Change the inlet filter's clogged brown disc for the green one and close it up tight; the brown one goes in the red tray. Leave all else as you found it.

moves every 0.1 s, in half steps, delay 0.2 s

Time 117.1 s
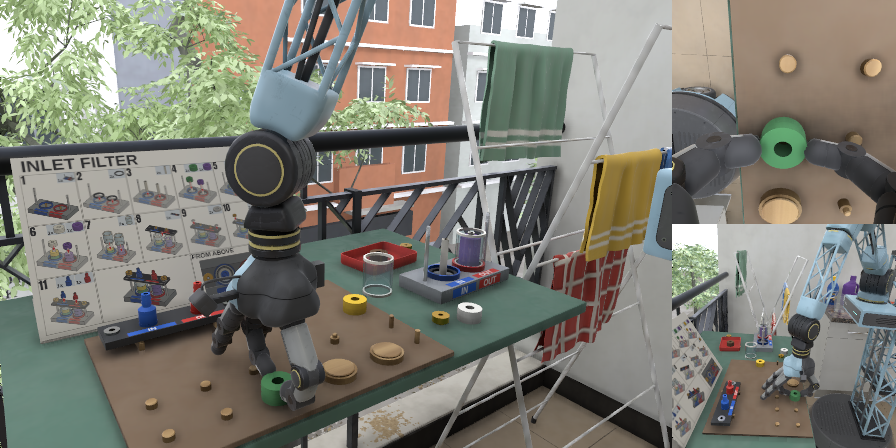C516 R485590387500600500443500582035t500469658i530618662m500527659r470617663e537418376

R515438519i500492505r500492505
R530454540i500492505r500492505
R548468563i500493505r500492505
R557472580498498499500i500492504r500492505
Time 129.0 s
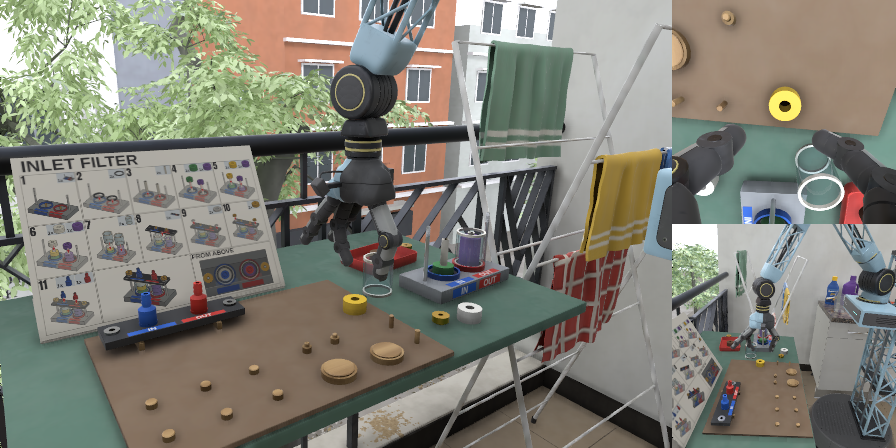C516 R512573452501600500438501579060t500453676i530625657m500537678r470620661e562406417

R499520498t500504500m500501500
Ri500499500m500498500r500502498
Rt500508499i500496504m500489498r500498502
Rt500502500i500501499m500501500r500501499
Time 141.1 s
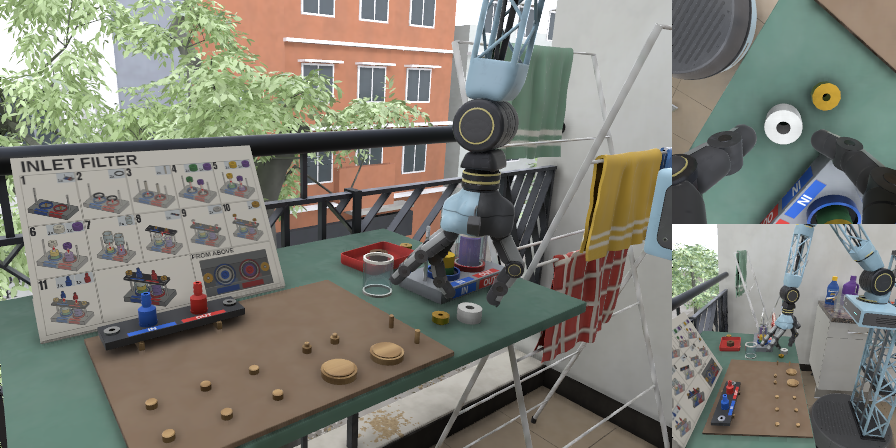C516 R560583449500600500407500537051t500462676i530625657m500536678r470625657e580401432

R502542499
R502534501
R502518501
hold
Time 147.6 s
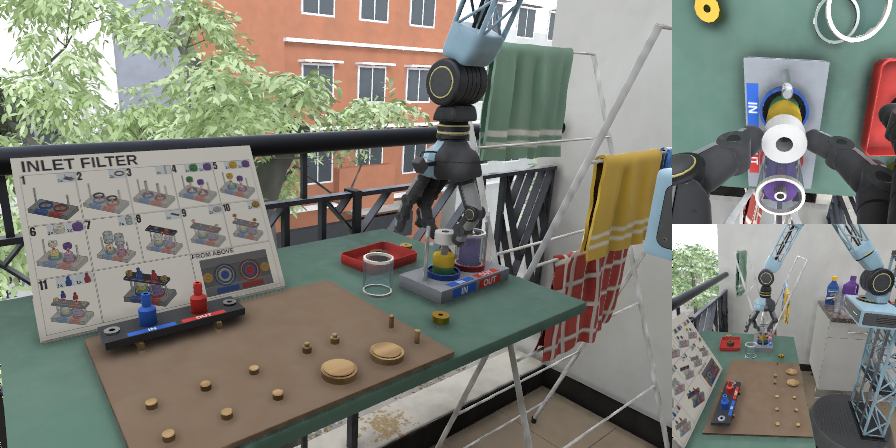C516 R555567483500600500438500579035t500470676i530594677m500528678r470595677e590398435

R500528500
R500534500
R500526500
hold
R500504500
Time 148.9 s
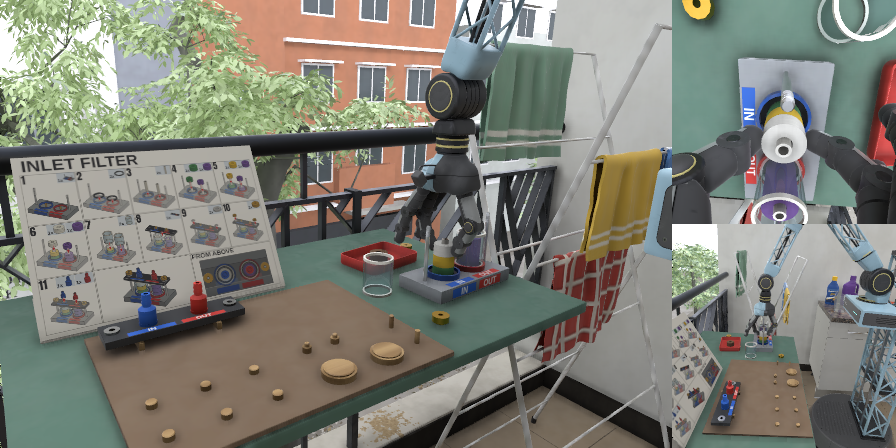C516 R555573483500600500438500579037t500469676i530594677m500529678r470595677e588402439

Rt500499500
Rt500497500m500503500
Rt500492500i500510495m500507500r500510495
Rt500489500i500517491m500510500r500517491
Rt500488500i500521487m500511500r500521487
Rt500490500i500519487m500509500r500519487
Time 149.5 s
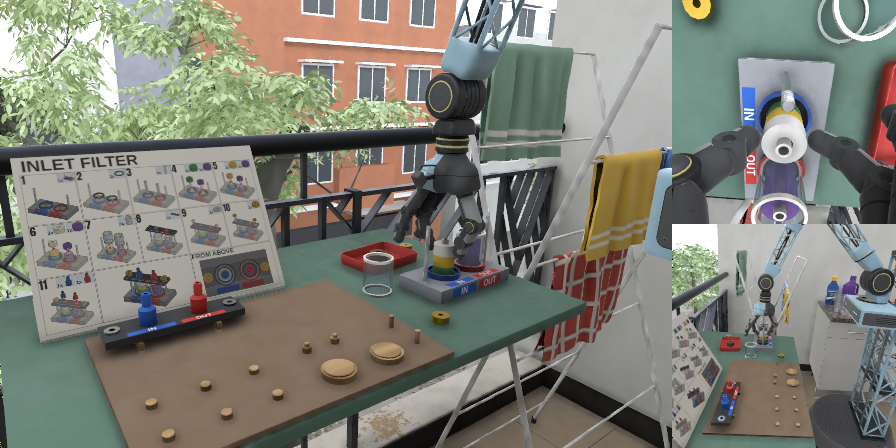C516 R555573483500600500438500579047t500464676i530599675m500535678r470599675e588402439

Ri500514489
Ri500510492r500509493
hold
R500496500r500503497
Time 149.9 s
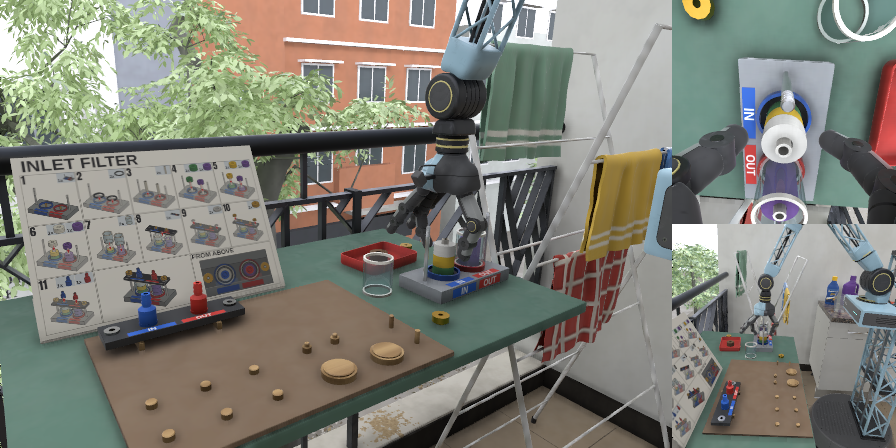C516 R555573483500600500438500579068t500454676i530620660m500544678r470621660e588402439

R500476500
R500450500r500502498
R500424500r500504497
R499416498
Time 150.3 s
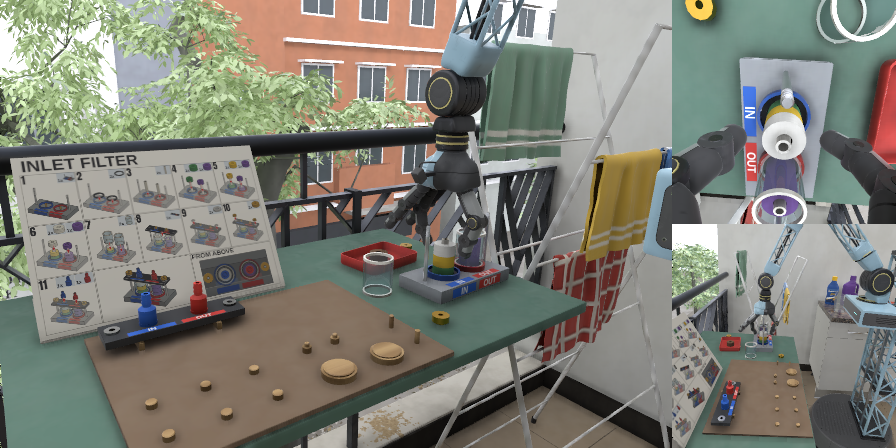C516 R555570483500600500438500579069t500453676i530624657m500545678r470622660e588401438

R486426498r500502498
R470446495
R444474492
R423494485
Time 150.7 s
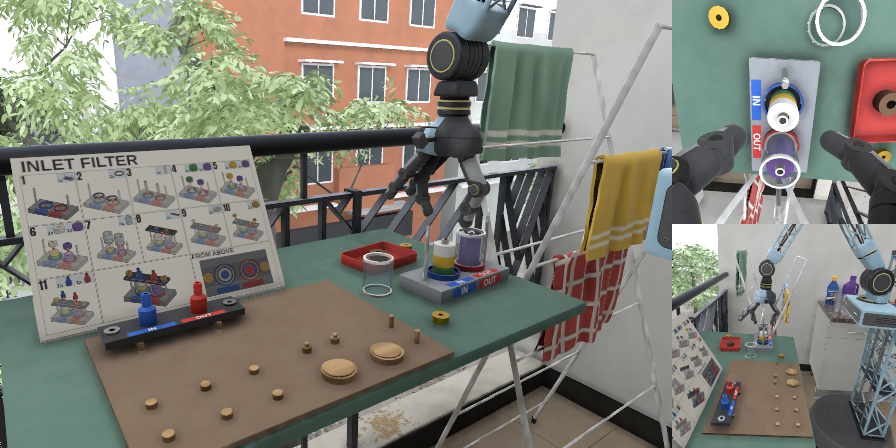C516 R553555482500600501438499579069t500453676i530624657m500545678r470625657e594392429

R411506484
R412512482
R425526486
R441540488
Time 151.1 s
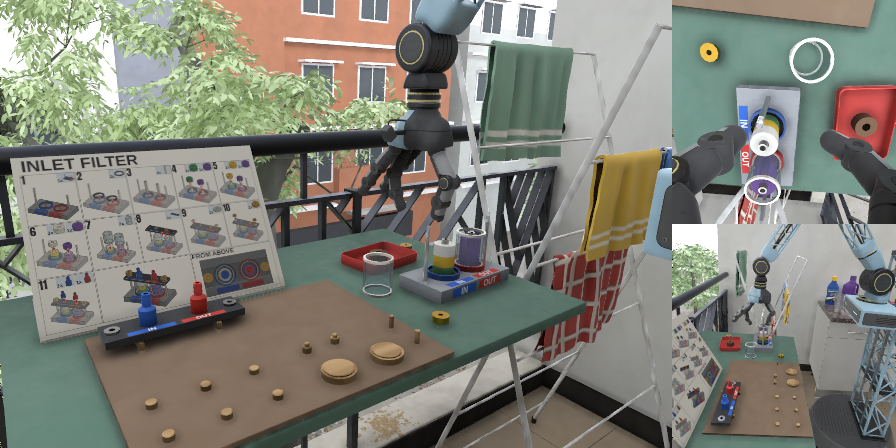C516 R538554480500600500438500579069t500453676i530624657m500545678r470624657e588393426

R452560492
R457570491
R466562494
R480544496
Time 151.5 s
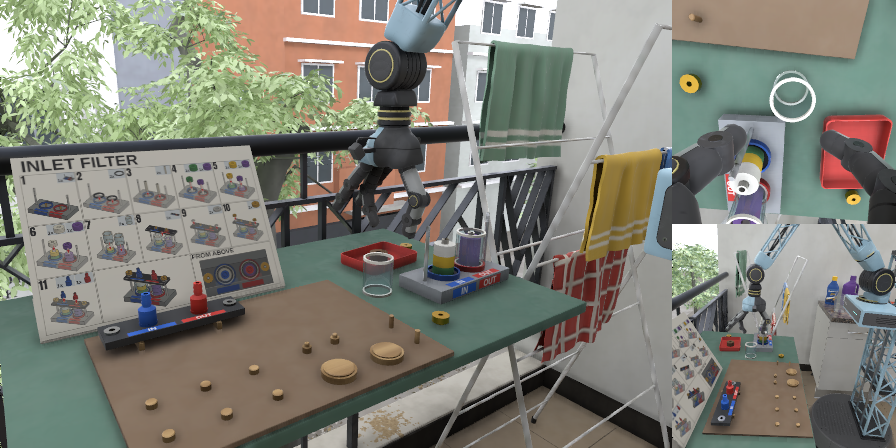C516 R526563477501600500438500579069t500453676i530624657m500545678r470624657e577400428

R494520500
R501508498
hold
hold
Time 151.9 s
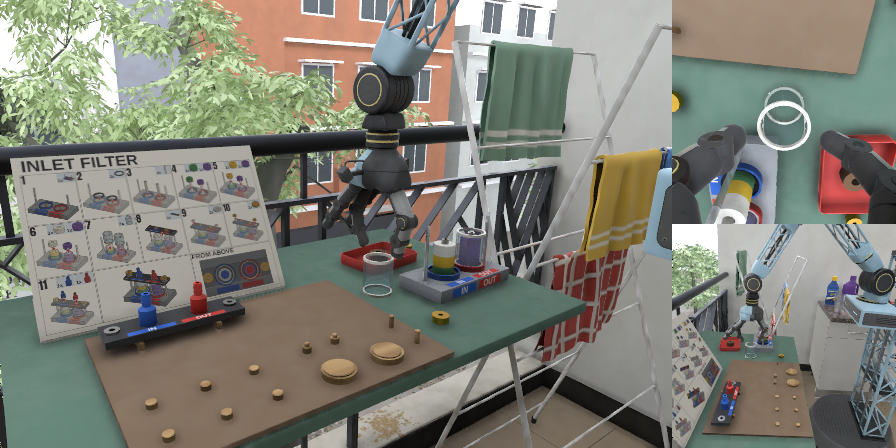C516 R522571477500600500438500579069t500453676i530624657m500545678r470624657e571407431

hold
R499522502
R499544502
R500552500
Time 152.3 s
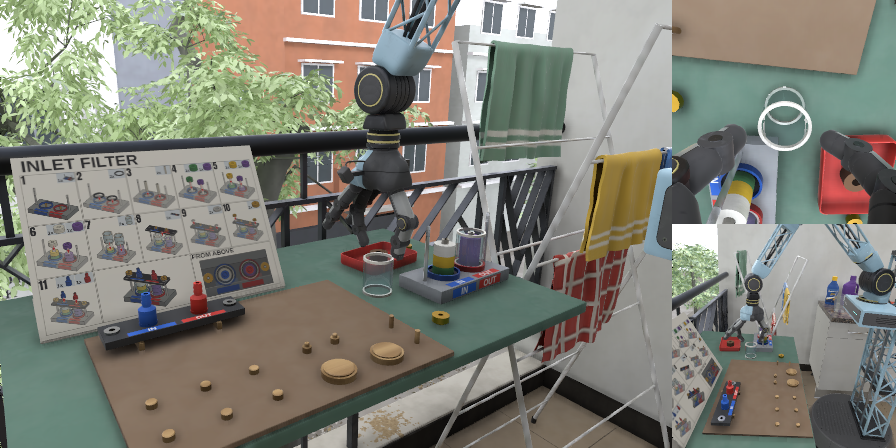C516 R522571476500600500438500579069t500453676i530624657m500545678r470624657e571407431

R500540500
R501520498
R500508500
hold
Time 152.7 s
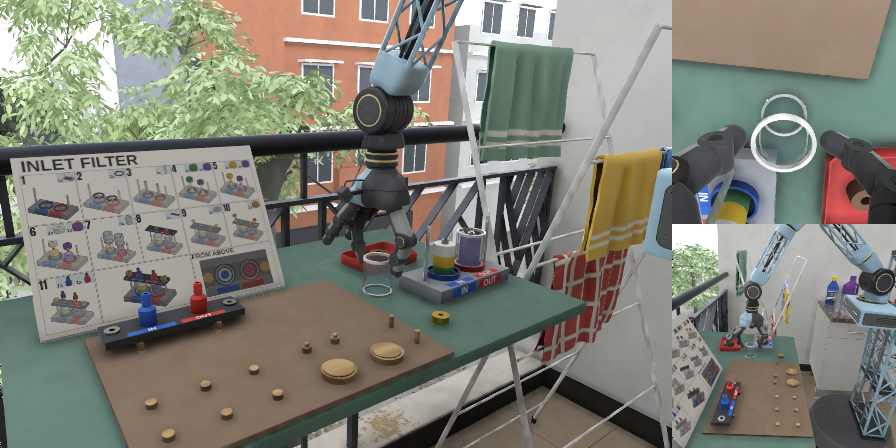C516 R522579477500600500438500579069t500453676i530624657m500545678r470624657e568413434

hold
Rt500502500m500498500
Rt500505500m500495500
Rt500509500m500491500
Rt500507500m500494500
Rt500504499i500499501m500494499r500499501
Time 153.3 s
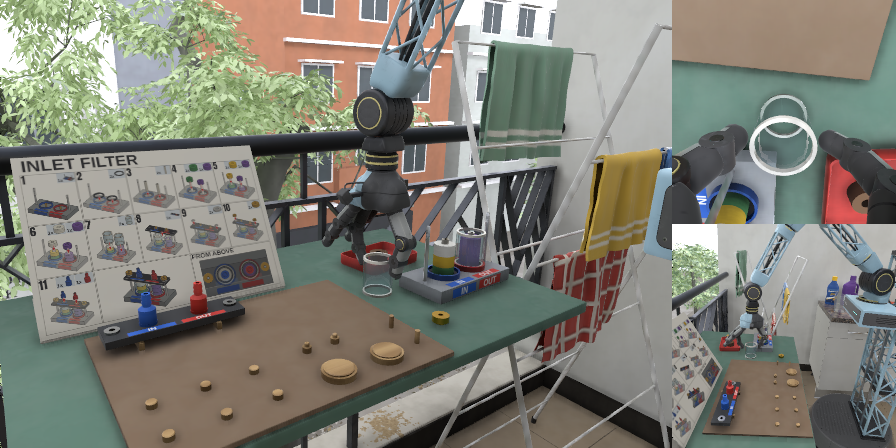C516 R522580477500600500438500579064t500455676i530624657m500542678r470624657e567413434

Rt500508499i500494505m500488498r500494505
Rt500512498i500493506m500482496r500493506
Rt500512498i500492506r500492506
R500496500t500513498i500492506m500482496r500492506
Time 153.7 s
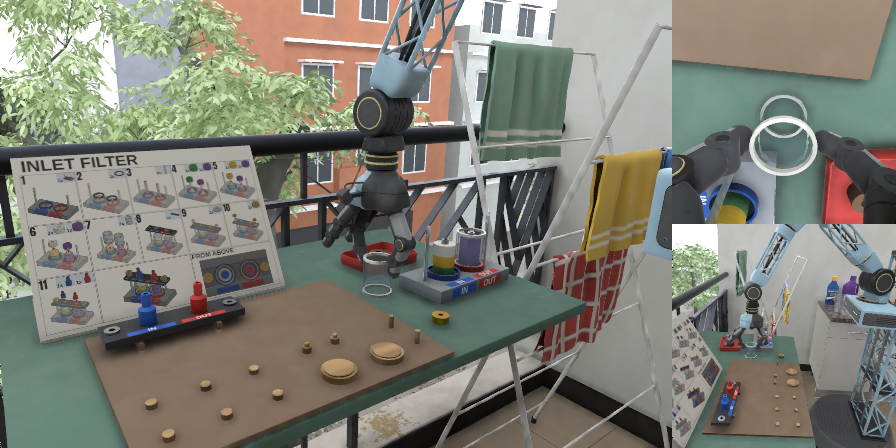C516 R522580477500600500438500579054t500460676i530621660m500537678r470622660e567413434

R500478500i500492506r500492506
R502456501i500492505r500492505
R512430502i500492505m500481495r500492505
R522416503t500512497i500492505r500492505
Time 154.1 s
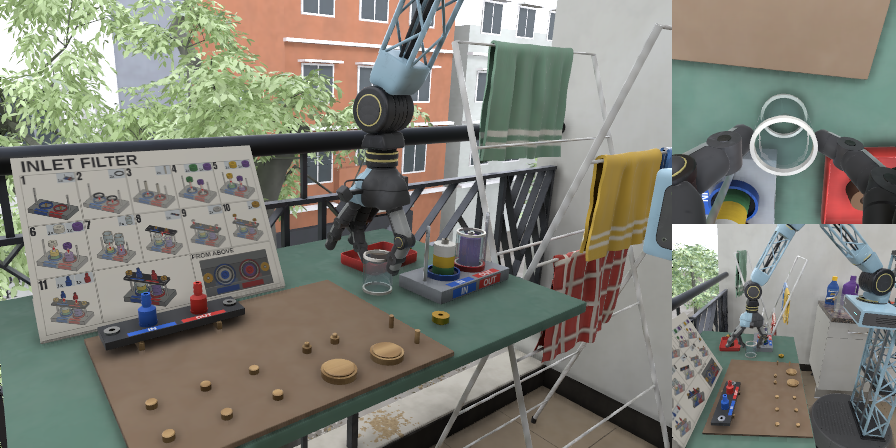C516 R522579477500600500438500579052t500461676i530613666m500537678r470613666e568412434

R527404506i500492505r500492505
R529400507i500492505r500492505
R529404507
R529412507
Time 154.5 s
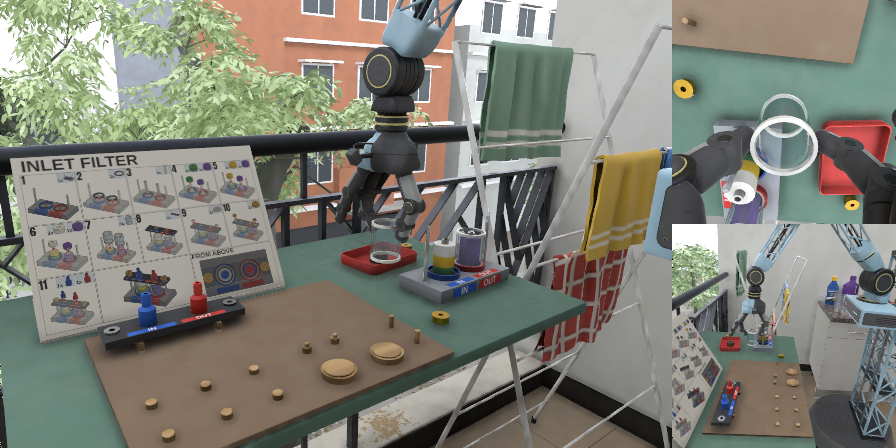C516 R526561477500600501438499579052t500461676i530602673m500537678r470603673e576402428

R534434506
R543456509
R563480513
R581490516
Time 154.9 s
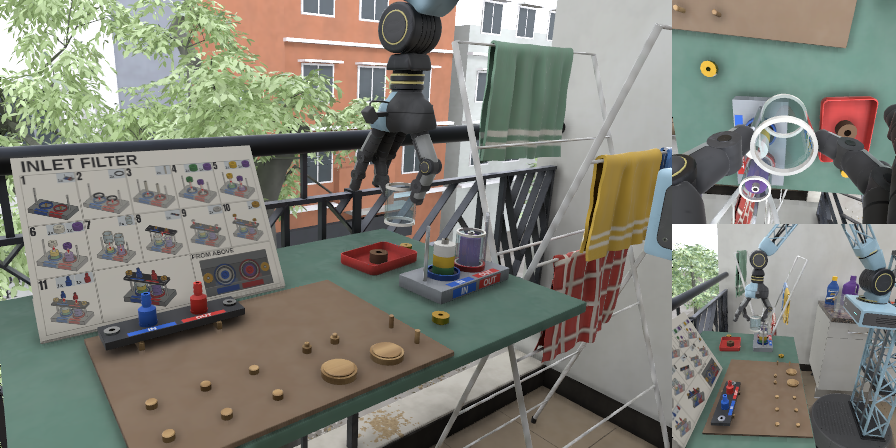C516 R533545478500600501438499579052t500461676i530598675m500537678r470598675e587391422

R587498516
R575504514
R555520510
R536536507
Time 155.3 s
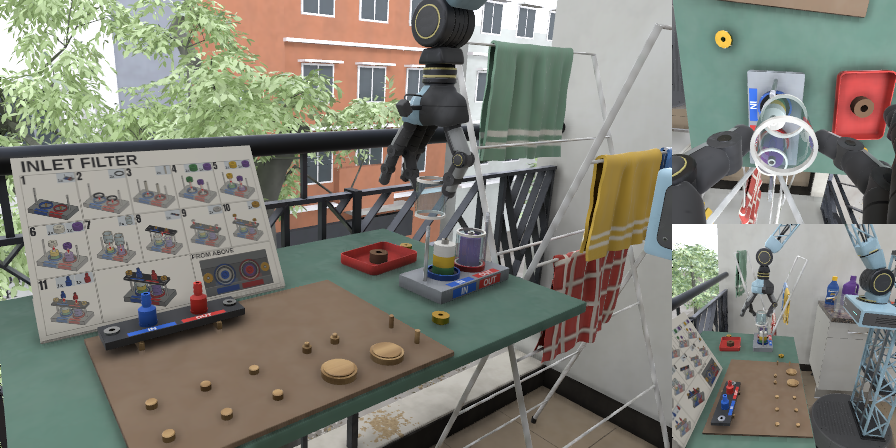C516 R548543482500600500438499579052t500461676i530598675m500537678r470598675e595387421

R519542506
R506538500
R500522500
hold
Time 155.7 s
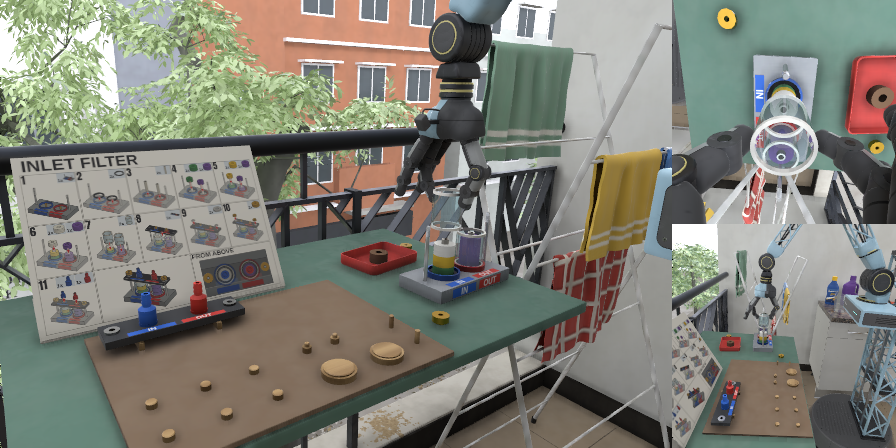C516 R555550483500600500438500579052t500461676i530598675m500537678r470598675e597388425

R500500500
hold
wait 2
R502522501
R502548501
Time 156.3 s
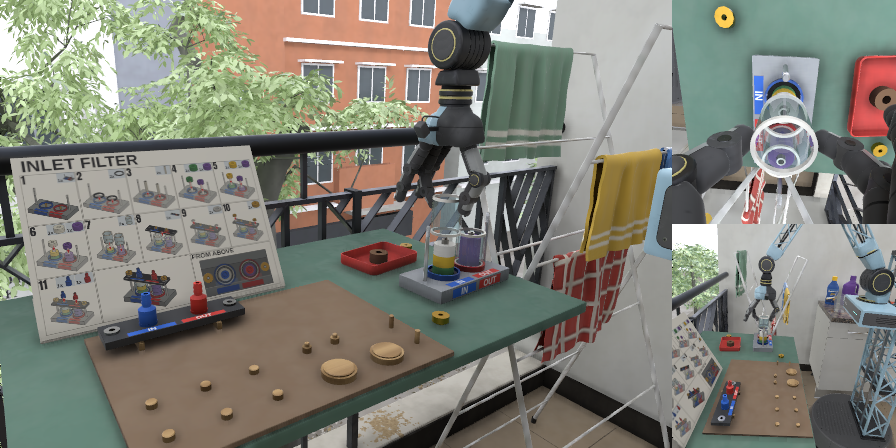C516 R555552483500600500438500579052t500461676i530598675m500537678r470598675e596390427

R502568501
R500568500
R500560500
R500548500
